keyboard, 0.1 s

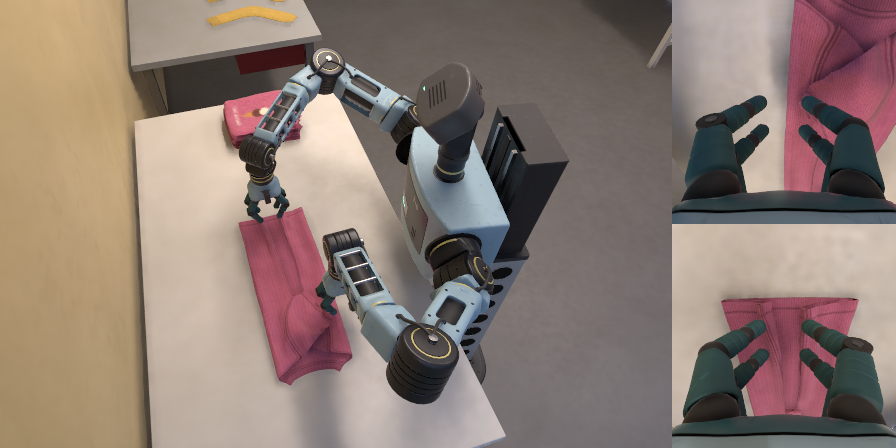R -191 990 829, 0 100 0, 95 0 30, 36, tips 19 -26 131, 19 26 131, -19 26 131, -19 -26 131. L 9 990 551, 0 100 0, -95 0 -31, 35, tips 19 26 131, 19 -26 131, -19 -25 131, -19 25 131. Base. Camera 1057, 0 78 62, 100 0 0

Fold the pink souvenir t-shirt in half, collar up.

R> w1 L> w1 B 1 -13 2.3
